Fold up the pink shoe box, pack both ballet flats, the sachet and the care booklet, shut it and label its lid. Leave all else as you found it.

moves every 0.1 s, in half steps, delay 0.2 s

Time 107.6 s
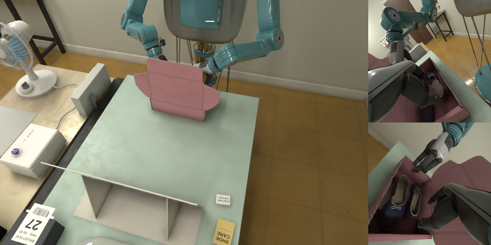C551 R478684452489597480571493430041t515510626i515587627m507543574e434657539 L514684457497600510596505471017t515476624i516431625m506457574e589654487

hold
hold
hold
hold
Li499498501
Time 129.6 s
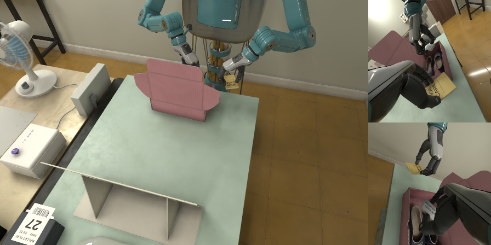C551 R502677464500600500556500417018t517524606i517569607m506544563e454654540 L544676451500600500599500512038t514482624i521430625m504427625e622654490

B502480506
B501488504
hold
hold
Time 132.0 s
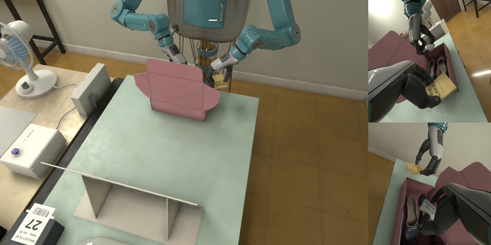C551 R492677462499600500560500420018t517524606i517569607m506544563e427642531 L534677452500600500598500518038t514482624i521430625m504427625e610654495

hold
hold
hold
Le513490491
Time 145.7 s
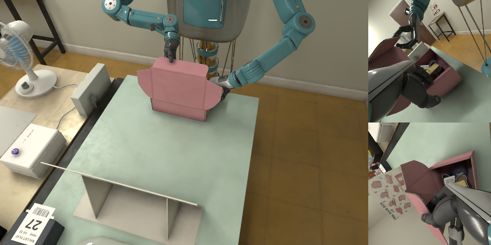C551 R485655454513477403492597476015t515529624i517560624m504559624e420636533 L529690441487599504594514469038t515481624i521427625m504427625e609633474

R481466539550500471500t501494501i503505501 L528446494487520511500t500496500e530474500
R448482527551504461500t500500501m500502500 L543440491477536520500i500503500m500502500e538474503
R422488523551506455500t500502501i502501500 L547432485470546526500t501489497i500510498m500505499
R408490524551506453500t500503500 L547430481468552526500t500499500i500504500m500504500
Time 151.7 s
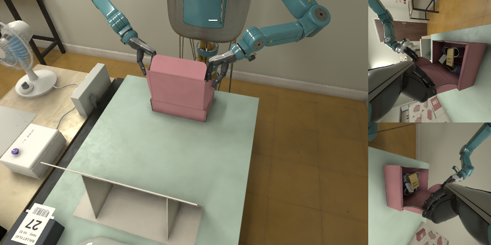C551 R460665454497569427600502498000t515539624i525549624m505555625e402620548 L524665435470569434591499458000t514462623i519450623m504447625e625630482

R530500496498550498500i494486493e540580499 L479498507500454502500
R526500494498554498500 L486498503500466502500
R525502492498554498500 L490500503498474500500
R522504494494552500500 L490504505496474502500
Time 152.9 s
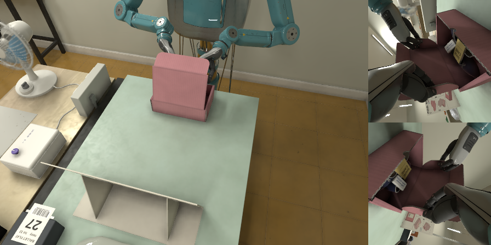C551 R472672461446540426575483436000t515540624i524550624m505555625e427656561 L520671445500540408598517507000t514462623i519450623m504447625e613660511

R503540518471500512500t507527487i493485492m500490495 L507538519469498508500
R503538514473502510500 L507538515472498506500e475520578
R501538514473502510500 L507540515474498506500t503478490i500512494m501511494e490508529
R501536512471502510500t509527487i498486493 L505542512473500508500e503498482
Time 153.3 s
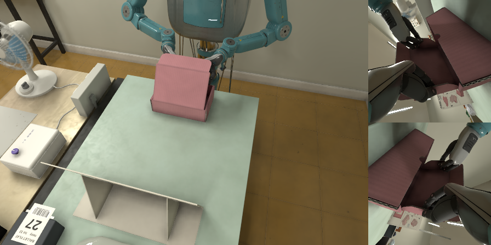C551 R473678465444518419577475441000t515539624i522550624m505555625e433661571 L522677449498518402597525503000t514462623i519450623m504447625e610666530

R501530510475502510500 L503534510473500508500
R502520506481502507500i500487494 L504524506481500507500i502514494
R500510504490500503500 L502514504490500503500
hold
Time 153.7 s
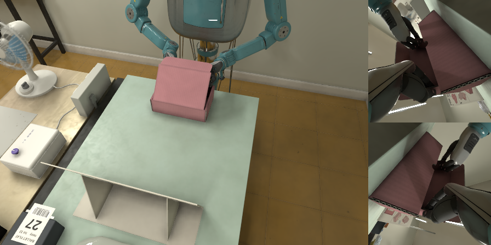C551 R474683467443502418578471445000t515539624i518551624m505554625e436662571 L522683451497502400596529498000t513462623i517450623m505447625e610665527

Li498511495
R500500500500502500500
hold
Rt506522491i499489495m500492496
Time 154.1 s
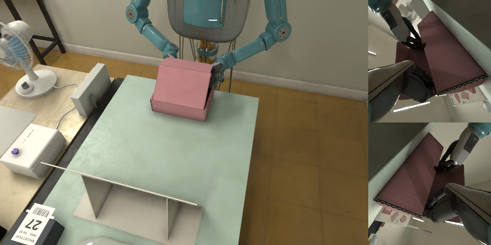C551 R474684467443499418579470446000t516539624i521551624m505555625e436662570 L522683452497499400595531497000t514462623i521451624m505447625e610665525

Rt502509497i500496498m500497498
Rt500499500i500501500m500501500
Rt500499500
Rt501499500i500502500m500502500
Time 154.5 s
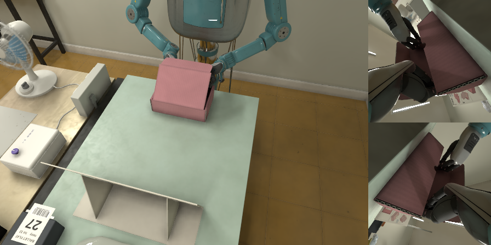C551 R474684467443499418578470446001t516538624i521552624m505555625e437663570 L522683452497499400595530497000t514462623i520450624m505447625e610665525

Rt501499499i500503500m500503500
Rt501496499i500507500m500505500 Lt504477491i499512494
Rt500493500i500509501m500507501
Rt500493500i500508501m499505500
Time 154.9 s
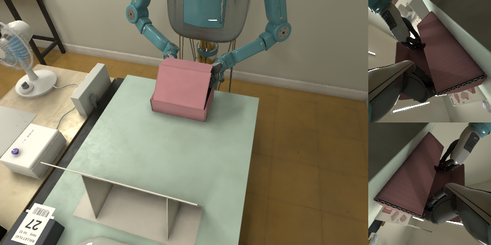C551 R474684467443499418578470446008t516534624i521555624m505559625e437663570 L522684452497499400595530497000t514462623i519450624m505447625e610665525

Ri500505501m499503500 Lt505477490i502513493m500511494
R502500502t500497500i500503500m499502500
R508500527508496497500t500493500i500508500m500507500
R514500555519492493500t500487499i500513500m500512500
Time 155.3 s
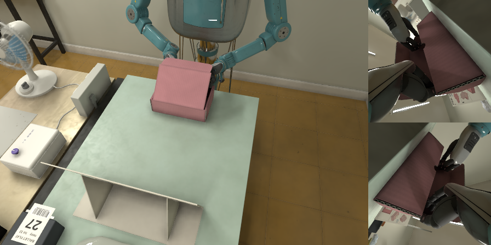C551 R474684467443499418578470446022t515526624i521563625m504564625e437663570 L522684452497499400595530497000t513462623i518451623m504447625e610665525

R493496570537486488500t500485500i500516500m500515500
R463488568551480485500t500487500i500516500m500516500
R435478546555474482500e380402532
R418472520553474482500e365370487
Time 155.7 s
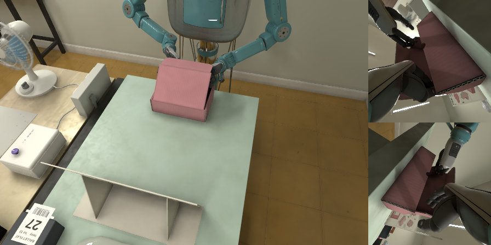C551 R474684478449518416581475446051t515513624i521579625m504578625e432660579 L522684452497499400595530497000t513462623i519451623m504447625e610665525

R422466495549478483500e384366460
R437464480543484487500e419384454
R452462471539486489500
R459454461535494486500
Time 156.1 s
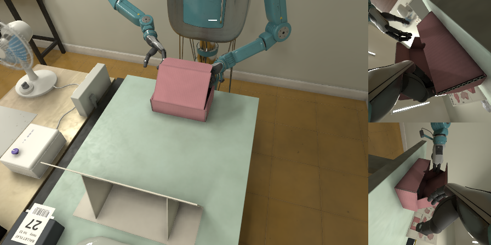C551 R460679482468553422587484453064t515507624i521586625m504586625e407636579 L522684452497499400595530497000t513462623i519451623m504447625e610665525

R466438442536516478500
R485428429536536474500
R515426425534548474500 Lt507477490i501512494
R543432431532552474500
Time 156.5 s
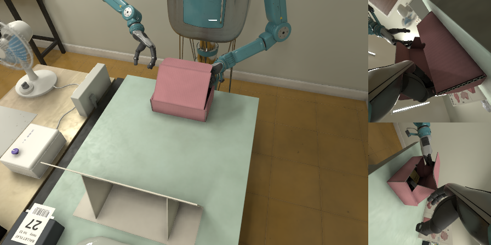C551 R452669473473574438584486447064t515507624i521586625m504586625e398619569 L522684452497499400595530497000t513462623i519451623m504447625e610665525

R566440440532556474500
R582450451532556474500e566510358 Lt506477490i500511495
R591458460532556476500e582502363
R594468468530556476500e595500376
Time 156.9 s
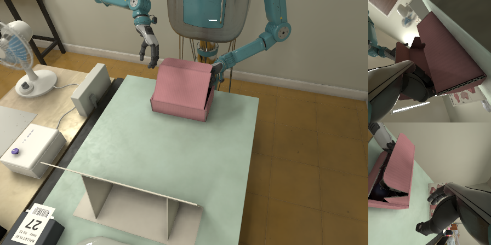C551 R462656460471591469555489417064t515507624i521586625m504586625e404620544 L522684452497499400595530497000t514462623i520451623m504447625e610665525

R598478475530556476500 Li498509496
R600490481530554476500
R597506487530554476500
R590526496530552478500e590498446
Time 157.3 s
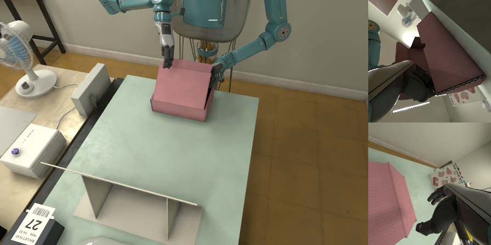C551 R485651455484599503513505401064t515507624i521586625m504586625e428620514 L522684452497499400595530497000t514462623i522451624m504447625e610665525

R580546507525546480500e563488462
R563552512519536485500e544496479 Lt504486495i499506497m501507496
R549550515509520491500e535514492 Lt501498499i500501499m500501499
R537542513500508496500 Lt500501500i500499500m500499500
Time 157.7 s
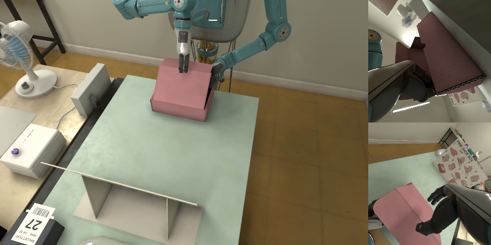C551 R501657456501597523485523404064t515507624i521586625m504586625e441620506 L522684452497499400595530497000t514462623i522451624m504447625e610665525

R520536507494502500500 Lt500501500i500498500m500498500
R506528502492500501500 Lt501501500i500497500m500498500
R500518500 Lt501501500i500497500m500497500
R500510502496500500500 L501500508t501503500i500495501m500495500
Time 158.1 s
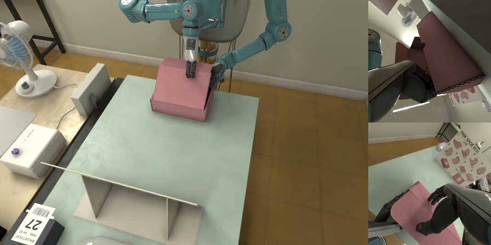C551 R507665458505597523479523405064t515507624i521586625m504586625e446623506 L522684452498499400595530497003t513465624i522449624m504445625e610665525

L506500524504502500500t501510499i500487501m500489500
L521500540514504497500t502516499i500482501m500487500
Rt500502500 L551496550537508490500t502520499i499482501m500486500
L571490545549512485500t501512500m500489500e579462582
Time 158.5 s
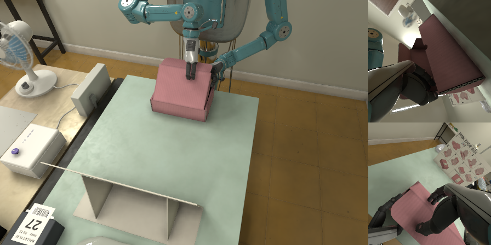C551 R507667458505598520479520404065t515506624i521586625m504586625e446625507 L523684455497501400595530497020t514473624i522439624m504437625e611665526

L569484517545512489500t500502501e573458547
Rt500502501 L557480486535510492500t500496501i500498500e570454475
Ri500499500 L552484468530508494500e576440417
L549488461531508492500e574424393
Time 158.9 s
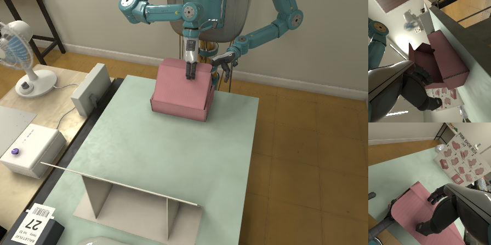C551 R507667459505598520479520404065t515507624i521587625m504587625e446625507 L536683461491532406597523498047t515486624i521425625m504424625e626658539

R500502500 L536488448535510492500
Rt501502500m500499500 L522486435537510490500
Ri500497500 L517486425539510489500
Rt500505500i500495500m500498500 L509486426539508489500
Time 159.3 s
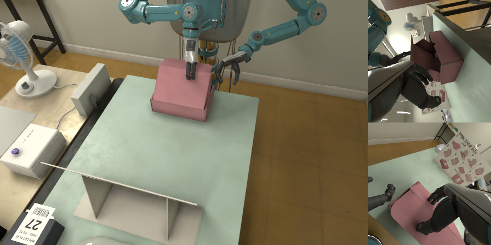C551 R507667458505598520479520404064t515507625i521586625m504587625e446625507 L544680453486552416598518495045t515483624i521424625m504423625e640643518

Rm500498500 L495486429537506492500e482440411
Rt500506500i500495500m500497500 L480486435535508492500e469458422
Rt500504500i500498500m500498500 L474486436535508492500e459460423
Rt500502500i500499500m500499500 L464484435537510492500e443458418
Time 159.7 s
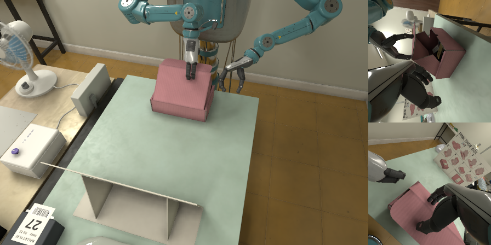C551 R507667458505598520479520404060t515510625i521584625m504586625e446625507 L545679438487573433599512494045t515483624i521424625m504423625e640627495

Rt500500499i500501500 L450482434541510491500e425474419
Rt500498500m500501500 L438482438541510491500e407494425
Ri500501500 L421484450545512489500e387504430
Rt500498500 L406486465551514489500
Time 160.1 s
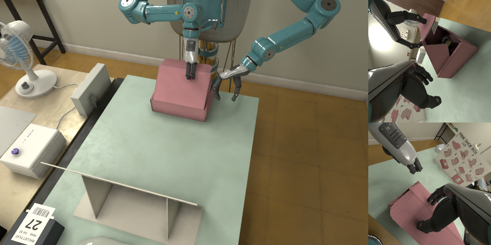C551 R507667458505598520479520404058t515511624i521584625m504585625e446625507 L537677425489589455599508490045t515483624i521424625m504423625e629620479

Ri500501500 L397492481551514487500
L404508499547510489500
L413522512541508489500
L422534525529506492500
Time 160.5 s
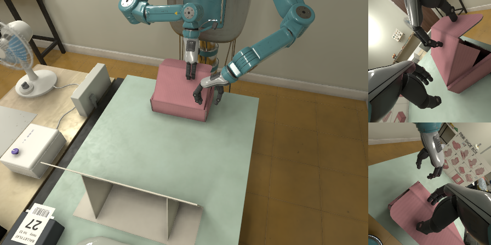C551 R507667458505598520479521404061t515509624i521585625m504586625e446625507 L518675421493599489598505482045t515483624i521424625m504423625e601621466

Rt500499500 L428538533514504495500
L448536530
L473522516
L492508505
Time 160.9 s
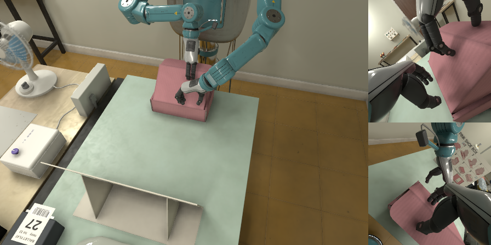C551 R507667458505598520479521404062t515509624i521585625m504586625e446625507 L502682427498600508598504478045t515483624i521424625m504423625e575622464

hold
L500502500
hold
hold
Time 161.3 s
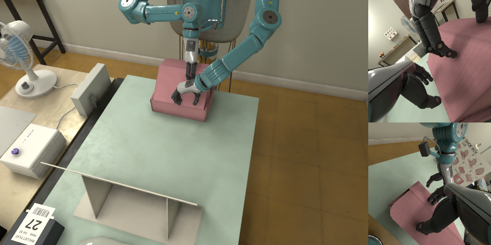C551 R507667458505598520479521404062t515508624i521585625m504586625e446625507 L500683428498600507598503479045t515483624i521424625m504423625e573623465

R498504502498498502500 L500512500500498500500
R498506506494496502500 L500526502500496500500
R497510508490496503500 L502532502
R497512508486496503500t500501500i500496500m500497500 L502528502500496500500
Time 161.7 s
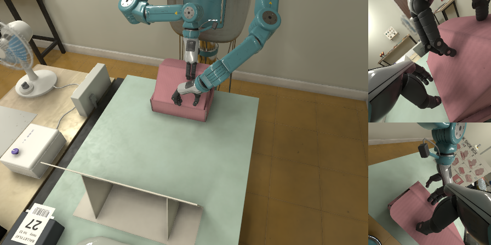C551 R507668459504598518480519404062t515508624i521585625m504586625e445625507 L500686428498600507598503480045t515483624i521424625m504423625e572625466

R498520506476498504500 L502522504
R500526504468500506500 L504520504
R498530496465500508500t499502500 L504518504t504500500
R495530488470500506500 Lt505500501i500499500
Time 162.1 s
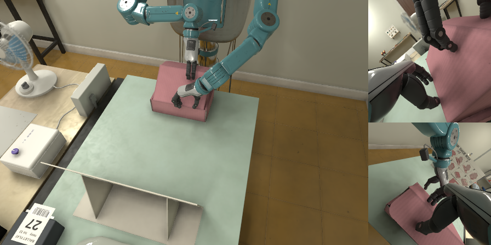C551 R507671460500600502482502402060t516507624i521582625m504583625e443628510 L500688428498600507598503482044t512483624i521424625m504423625e572625467

R493532485476500504500e495514510
R493534485480500503500e497512508 Lt506500501
R495530488484500503500 Lt507500501
R496524494486500503500
